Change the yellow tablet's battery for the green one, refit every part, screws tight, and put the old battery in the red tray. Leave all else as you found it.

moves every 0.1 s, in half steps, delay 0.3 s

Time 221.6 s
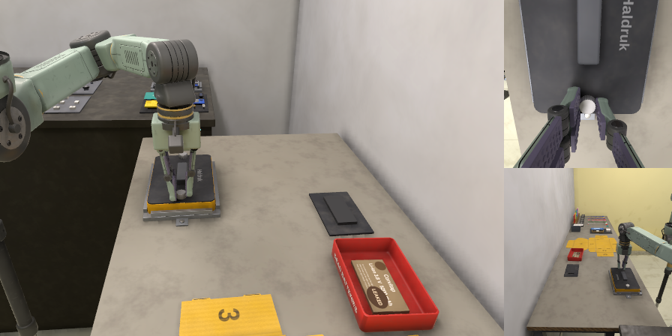C528 R467598414501600500600499503018e409550483

R500500500500616502500
R500500500500616500500e498498500
R500500500500618500500e498496500
R500500500502616500500e500494500
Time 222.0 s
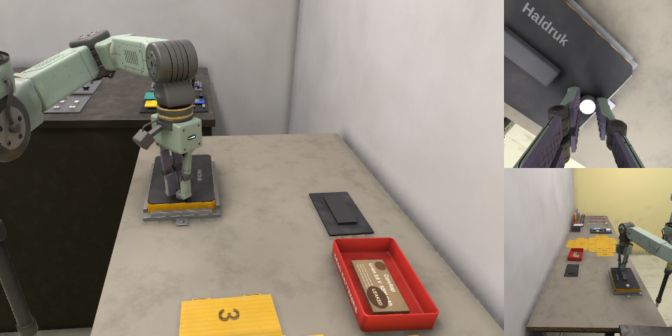C528 R467598414501600500567499426018e409549483

R500500500502618500500e500494500
R500500500500608500500
R500500500500590500500
R500500500500556500500
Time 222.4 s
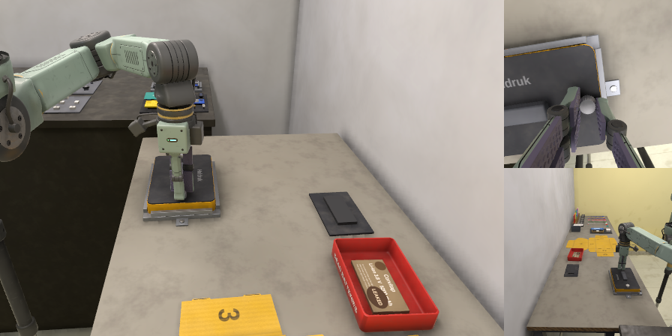C528 R467598414500600500487500401018e409550483

hold
hold
R500500500500500500500
R500500500500494500510
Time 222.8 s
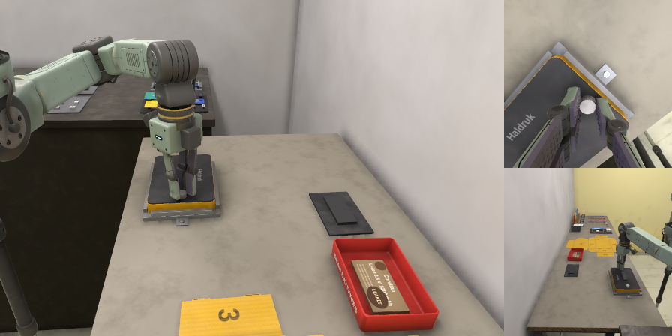C528 R467598414500600500437500422018e410553483

R500500500500462500508
R500500500500424500500
R500500500500398500500e488460498
R500500500500390500500
R500500500500386500500
